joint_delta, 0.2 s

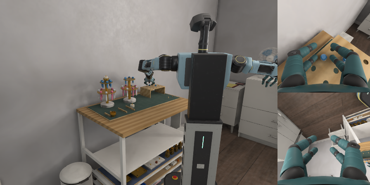R joints -47 78 56 74 -81 81 37, 401 -626 215, 37 18 -91, -45 90 0, 34, tips 18 -25 131, 19 25 131, -19 25 131, -19 -25 131. L joints 78 42 -101 53 64 -20 126, 747 369 127, 79 1 -61, 1 -100 1, 33, tips 19 24 131, 19 -24 131, -19 -25 131, -19 24 131. Torso joints 735. Base. Camera -1276 296 606, 96 9 -28, 9 -100 0

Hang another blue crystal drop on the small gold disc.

R500499500500500500500499t500500500i500500500m500500500r500500500 L494492501487502505497499i500500500m500500500r500500500 B500500500
